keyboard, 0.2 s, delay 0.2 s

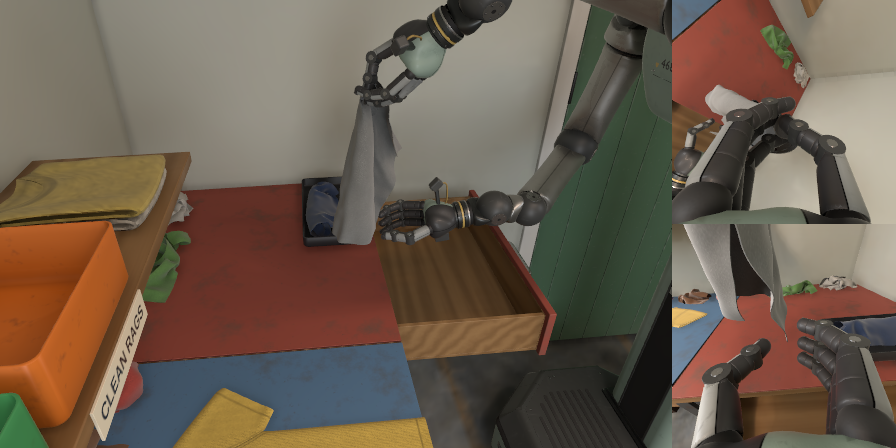R 98 601 908, -98 17 -5, -5 -1 100, 30, tips 0 -25 145, 23 24 146, 0 23 146, -23 23 146. L 50 270 840, -70 66 26, -45 -69 56, 0, tips 0 2 142, 23 3 143, 0 -14 149, -23 2 143. Base. Camera 1511, -1 54 84, 100 3 0

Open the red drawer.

R> a8 w1 e1 x3
